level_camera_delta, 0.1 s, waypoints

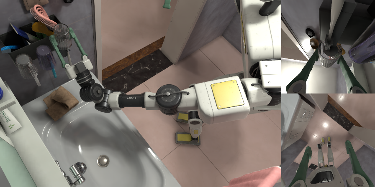R 226 713 900, 7 100 -1, 12 0 99, 124. L -201 704 600, -48 -63 62, -79 0 -61, 56. Camera 1138, 12 88 47, 99 -14 0

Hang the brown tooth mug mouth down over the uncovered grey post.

R500500500 L497533502492500493491
